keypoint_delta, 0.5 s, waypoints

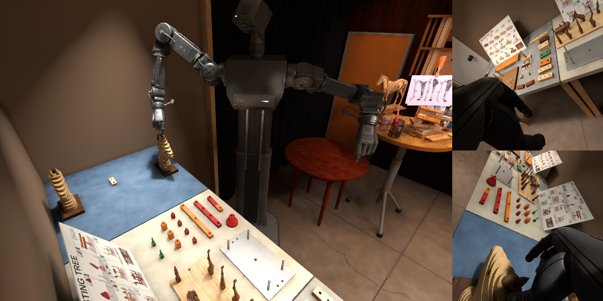R -347 534 1121, -5 100 -2, 22 -1 -98, 30, tips 12 10 105, 13 70 106, 6 36 62, -8 34 56, -18 33 50. L 472 459 728, 0 100 0, 36 0 93, 15, tips 13 -20 104, 12 -59 105, 5 -36 62, -8 -34 55, -18 -33 50. Base. Camera 789, -1 51 86, 100 2 0

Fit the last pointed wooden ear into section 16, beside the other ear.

R485446573499499510503499491t500493499i500506500m500500500r500500499l500500500 L501500500499501495502501504t500500500i500500500m500500499r500500499l500500500 B500500500
